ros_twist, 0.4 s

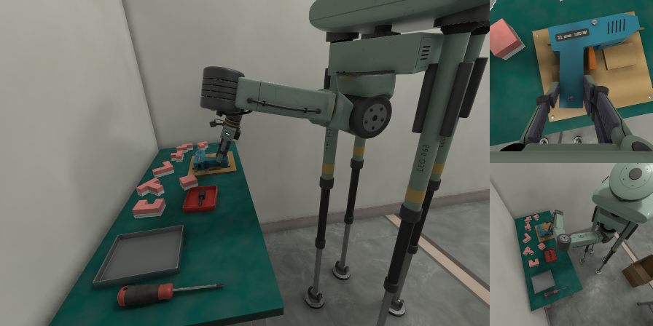R 351 -504 58, 29 -28 -91, -70 -71 0, 40. Base. Camera 828 260 414, -57 -72 -41, -76 65 -7

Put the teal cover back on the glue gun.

twist: {linear: {x: 0.002, y: 0.001, z: -0.011}, angular: {x: 0.00, y: 0.00, z: 0.00}}
gripper: {position: 0.033}
cmd_vel: {linear: {x: 0.000, y: 0.000}, angular: {z: 0.000}}
